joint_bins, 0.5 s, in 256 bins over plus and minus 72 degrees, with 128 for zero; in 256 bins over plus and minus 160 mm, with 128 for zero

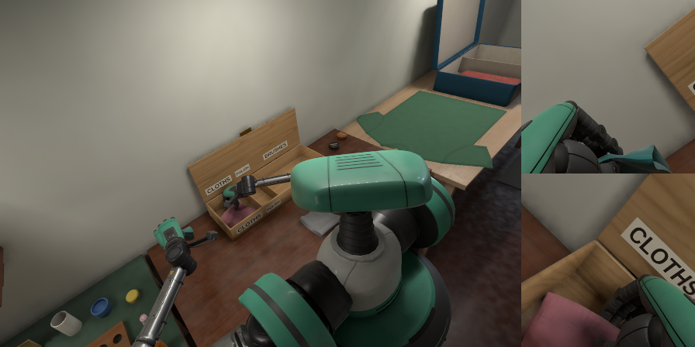R joints 77 19 -82 71 38 -54 53, 661 -13 834, 11 3 -99, 98 19 11, 17, tips 15 31 124, 21 63 125, 4 63 125, -12 63 121, -28 66 109. L joints 79 81 -81 128 11 -42 80, 560 249 1001, 58 -7 -81, -81 8 -59, 0, tips 15 -34 124, 24 -48 125, 3 -49 125, -13 -47 122, -28 -49 109. Torso joints 236. Base. Camera -115 288 1692, 65 -40 -65, -62 -77 -15

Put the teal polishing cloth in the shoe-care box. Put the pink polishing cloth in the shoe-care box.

127 132 125 136 111 127 148 45 128 128 128 128 128 128 128 128 128 128 128 128 128 128 128 128 128 128 128 128 128 128 0 128 128 128 128 128 128 128 128 128 128 128 128 128 128 128 128 128 128 128
